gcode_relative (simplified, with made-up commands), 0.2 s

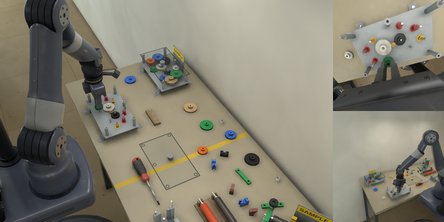R 301 292 901, -1 -1 -100, 1 -100 1, 14. Base. Camera 78 -800 1907, 31 65 -70, 90 -44 -1

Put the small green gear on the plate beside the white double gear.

G91 G1 X0.8 Y0.1 Z-3.9 A0.0 B0.0 C0.0 S0.0
